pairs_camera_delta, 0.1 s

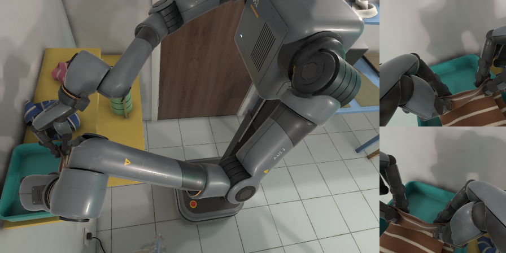R -327 61 580, -1 87 50, -98 9 -18, 0, tips 16 34 124, 24 49 125, 6 48 124, -14 43 56. L -308 125 537, -17 11 98, 98 -10 18, 0, tips 16 -36 124, 24 -51 125, 6 -50 125, -14 -43 56. Base. Camera 1026, 14 -56 -82

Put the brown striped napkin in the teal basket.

R: position x=-9 y=+6 z=+6 rotation rx=+0.1 ry=+0.7 rz=-0.5 thumb thumb_x=+5 thumb_y=+33 thumb_z=-15 index index_x=-1 index_y=-17 index_z=-8 middle middle_x=+0 middle_y=-13 middle_z=-8 ring ring_x=+0 ring_y=+0 ring_z=+1 | L: position x=-9 y=+6 z=+7 rotation rx=+0.0 ry=+0.4 rz=-0.2 thumb thumb_x=+5 thumb_y=-33 thumb_z=-15 index index_x=-1 index_y=+19 index_z=-9 middle middle_x=+0 middle_y=+15 middle_z=-9 ring ring_x=+0 ring_y=+0 ring_z=+0 | base forward=+0 left=+0 turn_left=+0.0
